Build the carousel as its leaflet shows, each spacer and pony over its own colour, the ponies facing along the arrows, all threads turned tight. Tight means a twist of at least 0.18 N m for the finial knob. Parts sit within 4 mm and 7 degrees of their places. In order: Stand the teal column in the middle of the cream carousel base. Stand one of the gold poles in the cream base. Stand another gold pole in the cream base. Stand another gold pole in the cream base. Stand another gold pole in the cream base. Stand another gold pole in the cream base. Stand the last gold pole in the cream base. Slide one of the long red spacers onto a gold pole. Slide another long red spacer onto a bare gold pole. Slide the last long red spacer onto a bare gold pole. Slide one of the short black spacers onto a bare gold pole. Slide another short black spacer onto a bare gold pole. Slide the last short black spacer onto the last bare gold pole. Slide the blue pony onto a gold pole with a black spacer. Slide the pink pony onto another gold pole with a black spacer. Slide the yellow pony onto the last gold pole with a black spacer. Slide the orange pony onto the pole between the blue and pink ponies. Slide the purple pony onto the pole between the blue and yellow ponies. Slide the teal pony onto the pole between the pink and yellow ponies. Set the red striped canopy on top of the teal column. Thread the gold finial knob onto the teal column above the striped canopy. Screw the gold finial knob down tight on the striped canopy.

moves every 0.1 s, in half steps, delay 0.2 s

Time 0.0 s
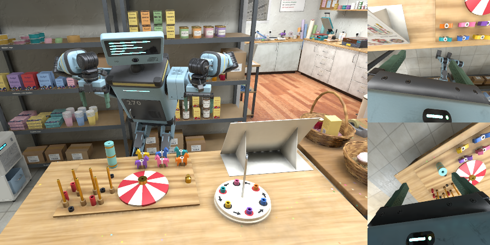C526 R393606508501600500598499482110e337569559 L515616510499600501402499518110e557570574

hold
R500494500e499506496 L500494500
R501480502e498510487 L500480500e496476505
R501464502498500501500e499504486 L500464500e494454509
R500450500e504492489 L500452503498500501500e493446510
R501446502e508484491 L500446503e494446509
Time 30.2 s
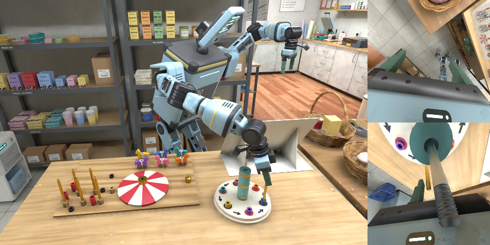C526 R577650422534594493518500598024e496580468 L654593608499600500432499427110e618541676

R500476500
R500450500
R500422500e491466502
R496410501e490460503
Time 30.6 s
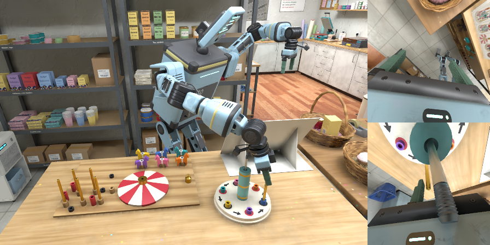C526 R577646422534594493518500598024e496577468 L654593607499600500432499427110e618541676

R478412501e472458499
R454428502501498502500
R424446502501496502500
R405462503500494500508
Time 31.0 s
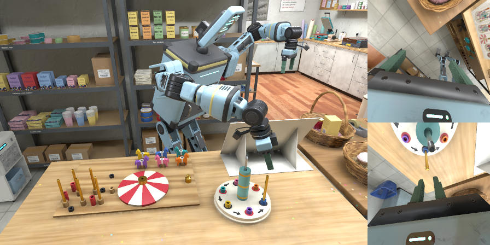C526 R574628422534594494518500598024e489569468 L654593608499600500432499427110e618541676

R396478505
R396488505500496500500e396500500
R394494504501494502500e395514506
R394498504501494502500
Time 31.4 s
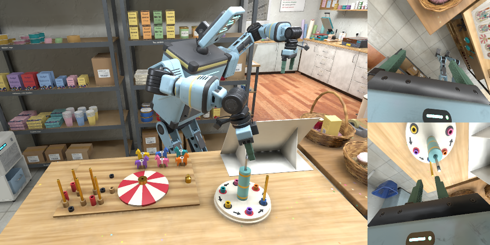C526 R553620423534594494515501599032e466565467 L654593607499600500432499427110e618541676

R394502504503494500500
R394506504
R394506504500496500500
R395508503500494500500
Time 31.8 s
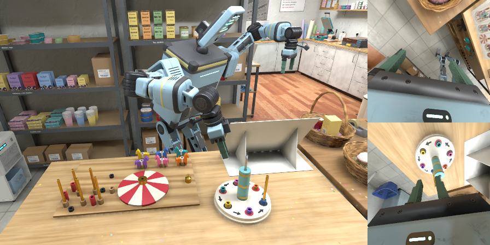C526 R530620424534594496510500599032e444570470 L654593607499600500432499427110e618541676

R395510503501494502500
R395512503501494502500
R394514504
R394514504500496500500
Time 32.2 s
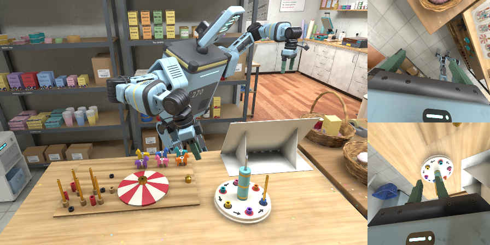C526 R506622425535594497507500600032e427579477 L654593608499600500432499427110e618541676

R396514505500494500500
R395516503501494502500
R395516503501496502500e461542539
R395518503501496502500
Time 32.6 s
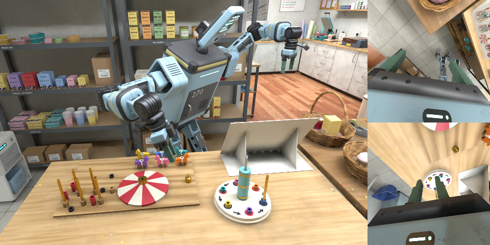C526 R483625426535594499503501600032e415592487 L654593608499600500432499427110e618541676

R395518503501496502500
R397518502500496500500
R395520503500494500500
R395522503
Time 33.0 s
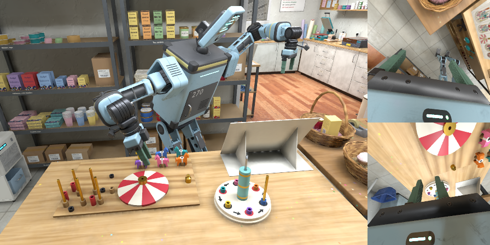C526 R460629427535594500500500600032e409600495 L654593608499600500432499427110e618541676

R397522502500496503500
R397524502500494503500
R396526505
R398528504500496500500
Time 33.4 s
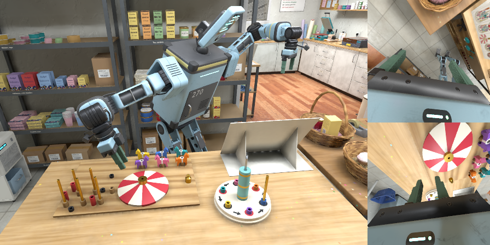C526 R436634428534594501496500600032e405604500 L654593608499600500432499427110e618541676

R410528502500496500500
R428530501501496502500
R460530500
R489530498
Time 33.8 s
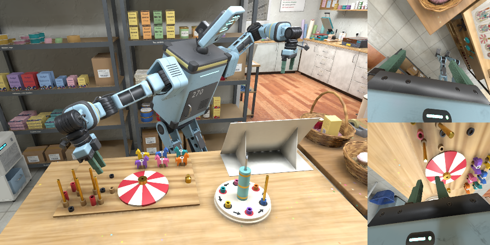C526 R416640429535594503492500600032e404605502 L654593608499600500432499427110e618541676

R499532498
R500532500
R500534500
R500532500
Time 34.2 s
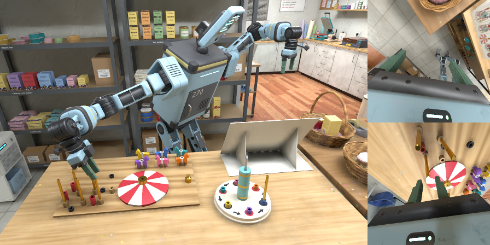C526 R412647428534594503492500600032e404606503 L654593608499600500432499427110e618541676

R500528500
R500522500
R500512500
hold
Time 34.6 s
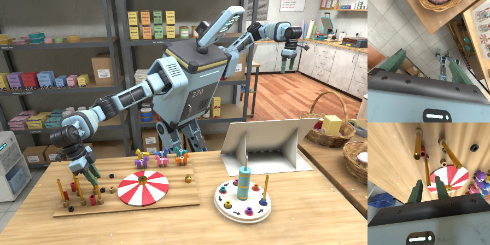C526 R412654428534594503492500600032e405608503 L654593607499600500432499427110e618541676

hold
R502498499500500500468
hold
R500500500
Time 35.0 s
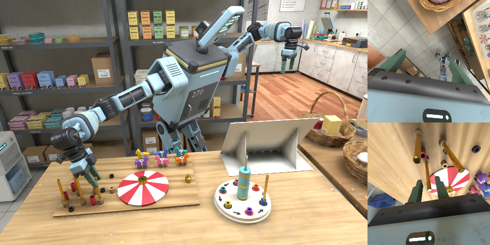C526 R412655428534594503492500600029e405608503 L654593608499600500432499427110e618541676

hold
R500496500
R500478500
R500456500
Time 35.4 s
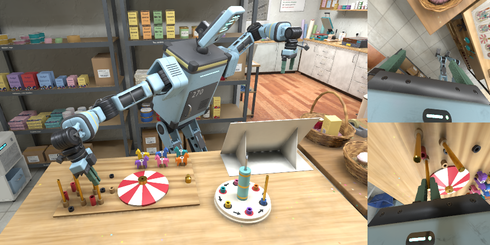C526 R412655428534594503492500600009e405608503 L654593608499600500432499427110e618541676

R508444501
R522440503500500500500
R551450505
R579464506
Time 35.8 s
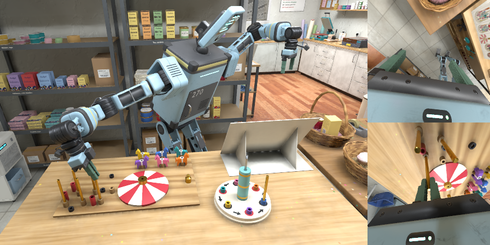C526 R414645429534594503492500600009e404605503 L654593608499600500432499427110e618541676

R596474508
R602480509
R603486511
R604490510e506492488
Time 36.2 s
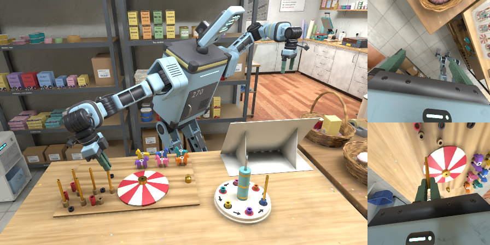C526 R431637430534594503492500600009e405606502 L654593607499600500432499427110e618541676

R606494508499500498500e507482482
R606494508e510482480
R604496510
R604496510
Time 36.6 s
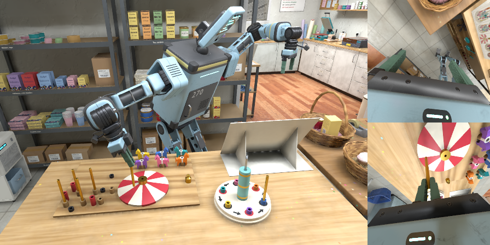C526 R454635432534594502492500600009e406603499 L654593608499600500432499427110e618541676

R604498510
R605500507
R605500507
R604500510
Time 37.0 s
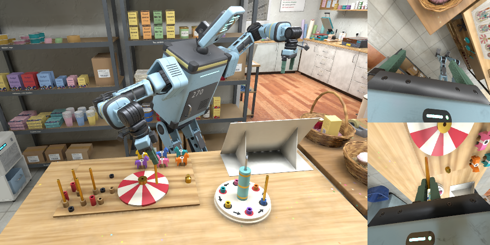C526 R477635434534594503492500600009e412596491 L654593607499600500432499427110e618541676

R604502510
R605502507
R605502507
R606504508
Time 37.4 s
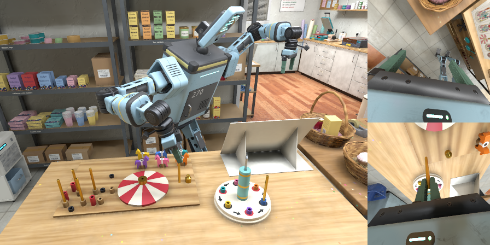C526 R500635436534594503492500600009e422585481 L654593608499600500432499427110e618541676

R606504508e577454460
R605504507e583464463
R605506507
R605504507
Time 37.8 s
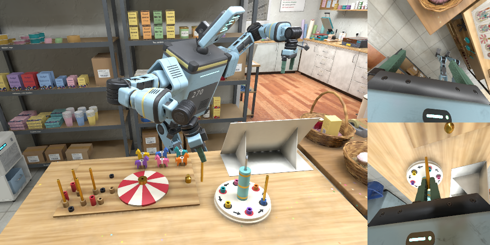C526 R523636439534594503492500600009e439574472 L654593608499600500432499427110e618541676

R603508508
R605506507
R603508508
R603510508e600498493
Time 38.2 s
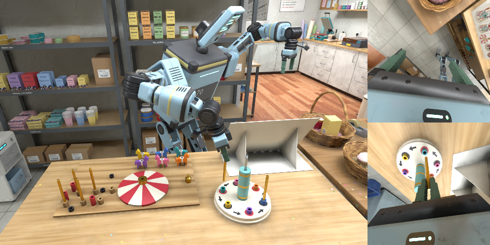C526 R546637440534594503492500600009e460568467 L654593607499600500432499427110e618541676

R600512508e599504499
R592516509e590510503 Le500502500
R562520506e562514503
R531520502e531514502
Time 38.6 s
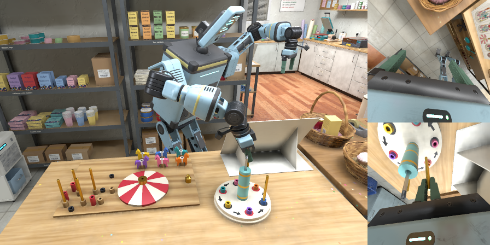C526 R568640442534594503492500600009e482569467 L654593607499600500432499427110e618541676

R509516498
hold
R498502501498500501500
hold
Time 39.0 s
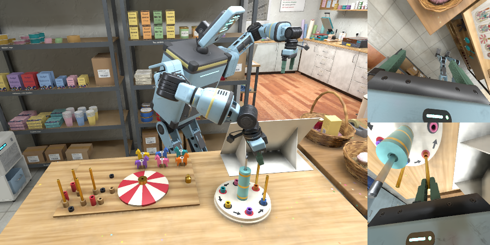C526 R575643443535594503492500600009e486570467 L654593607499600500432499427110e618541676

hold
hold
R500504500
R503508500
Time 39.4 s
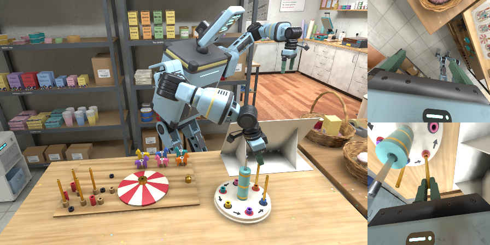C526 R575643443534594502492501600009e486570467 L654593608499600500432499427110e618541676

R503512500
R500512500
R499512498
R499510498
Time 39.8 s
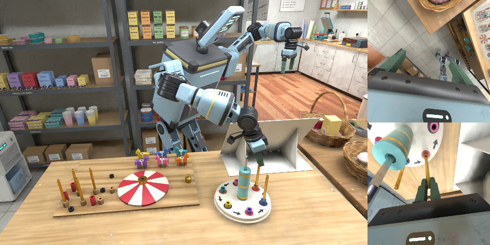C526 R575645443534594502492501600009e487571467 L654593608499600500432499427110e618541676

R500510500
hold
R500502500
hold
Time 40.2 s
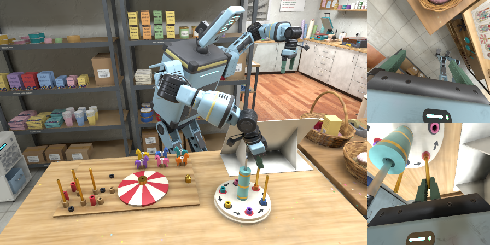C526 R575647443534594502492501600009e487572467 L654593607499600500432499427110e618541676

hold
R500510500502500499500
R500518500503500500515
hold
R500504500
